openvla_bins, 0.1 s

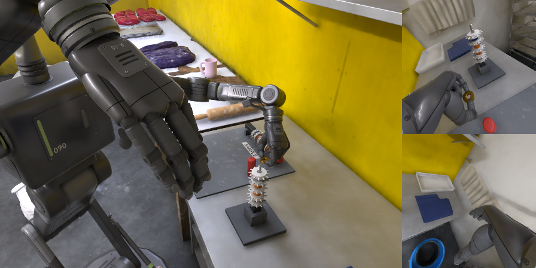R -48 26 338, 4 83 56, 82 30 -50, 96, tips 15 -12 123, 21 106 124, 4 106 125, -13 107 122, -28 104 102. L 212 94 961, -22 86 47, -27 -51 82, 13, tips 17 -26 107, 18 -65 108, 7 -44 65, -10 -42 58, -22 -41 52. Base. Camera 731, -4 -83 -55

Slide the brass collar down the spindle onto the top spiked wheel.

128 128 128 128 128 128 255 128 128 128 128 128 128 128 128 128 128 128 128 128 128 128 125 125 116 128 116 121 0 128 128 128 128 128 128 128 128 128 128 128 128 128 128 128 128 128 128
